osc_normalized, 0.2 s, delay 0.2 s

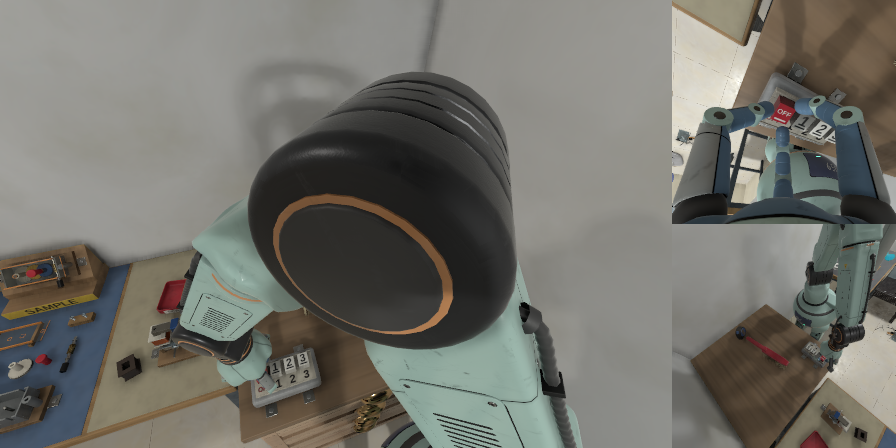R 275 274 62, 3 -8 -100, -1 -100 8, 31, tips 0 -21 144, 22 10 145, -22 11 145. Base. Camera 47 184 672, 68 -23 -70, -31 -95 0

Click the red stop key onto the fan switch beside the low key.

[-0.001, -0.004, 0.183, 0.027, 0.005, 0.001, 0.08, 0.000, -0.056, -0.002, 0.048, 0.026, 0.003, -0.047, 0.031, 0.003, 0.000, 0.000, 0.000]
